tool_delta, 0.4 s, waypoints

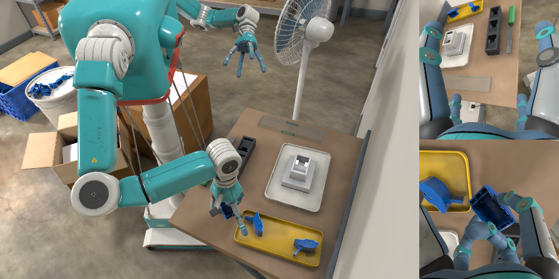R -23 733 426, -1 100 -4, -41 3 91, 72, tips 0 -102 102, 22 0 126, 0 -17 79, -22 0 126. L 70 588 918, -13 48 -86, -95 -32 -3, 126, tips 0 73 123, 73 0 123, 0 -73 123, -73 0 123. Base. Camera 813, -7 72 69, 99 10 0

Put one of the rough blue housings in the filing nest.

R388521475514512535501t500501500i488500496m500500501r512500496 L500499500 B500500500
